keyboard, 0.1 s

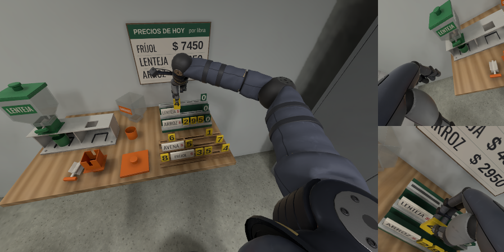R -61 348 600, -1 100 1, -20 -1 98, 3, tips 15 39 124, 23 57 125, 6 56 125, -10 42 56, -22 42 51. L -533 199 119, 0 100 0, 51 0 -86, 96, tips 15 12 123, 21 -106 124, 4 -106 125, -13 -107 122, -28 -104 102. Base. Head -31 41. Camera 1345, 0 65 76, 100 0 0

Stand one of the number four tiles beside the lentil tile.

R> d9 f9 w16 i1 x3
